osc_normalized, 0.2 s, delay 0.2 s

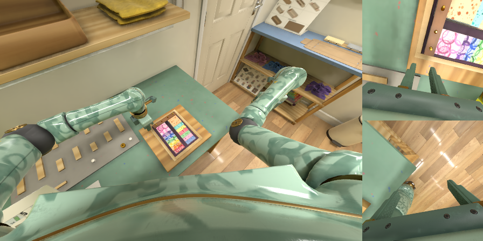R 438 -457 117, 0 0 -100, 0 -100 0, 110. L 423 136 89, 1 0 -100, -83 -56 -1, 31. Base. Camera 109 -7 637, 51 -6 -86, -11 -99 0

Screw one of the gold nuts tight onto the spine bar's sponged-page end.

[0.000, 0.000, 0.000, 0.000, 0.000, 0.000, -1.00, -0.151, 0.269, -0.033, 0.000, 0.000, 0.000, 0.44, 0.000, 0.000, 0.000]
